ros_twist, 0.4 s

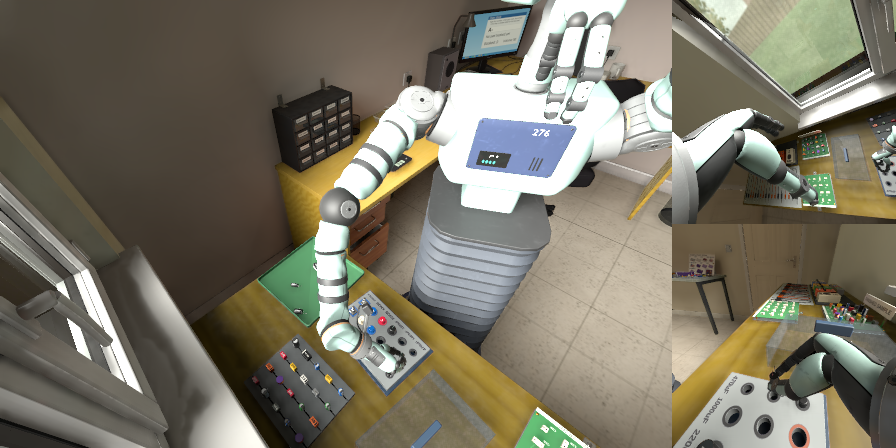R 432 -164 72, -51 45 -73, 66 75 0, 2, tips 13 28 105, 13 47 106, 5 37 56. L 400 -78 740, 0 0 -100, -100 0 0, 81, tips 13 10 103, 18 -89 104, 3 -90 105. Base. Camera 777 -187 875, -67 -25 -70, -30 95 -5

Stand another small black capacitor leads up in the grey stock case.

right_twist: {linear: {x: 0.000, y: 0.007, z: -0.052}, angular: {x: 0.05, y: 0.07, z: -0.02}}
right_gripper: {position: 0.000}
right_thumb: {thumb_x: 0.000, thumb_y: 0.000, thumb_z: 0.000}
right_index: {index_x: 0.000, index_y: 0.000, index_z: 0.000}
right_middle: {middle_x: 0.000, middle_y: 0.000, middle_z: 0.000}
left_twist: {linear: {x: -0.001, y: -0.001, z: 0.000}, angular: {x: 0.00, y: 0.00, z: 0.00}}
left_gripper: {position: 0.081}
left_thumb: {thumb_x: 0.000, thumb_y: 0.000, thumb_z: 0.000}
left_index: {index_x: 0.000, index_y: 0.000, index_z: 0.000}
left_middle: {middle_x: 0.000, middle_y: 0.000, middle_z: 0.000}
cmd_vel: {linear: {x: 0.000, y: 0.000}, angular: {z: 0.000}}
